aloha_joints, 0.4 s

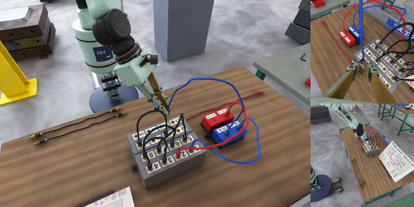R joints 2 41 101 52 27 -88, 928 95 182, 34 35 -87, 67 -74 -4, 16. Torso joints 153. Base. Camera 1355 -116 721, -63 26 -73, 41 91 -3
[0.029, 0.717, 1.764, 0.908, 0.473, -1.534, 0.09, 0.153, 0.000, 0.000, 0.000]

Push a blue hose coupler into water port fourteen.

[0.112, 0.746, 1.773, 1.188, 0.526, -1.882, 0.00, 0.153, 0.000, 0.000, 0.000]
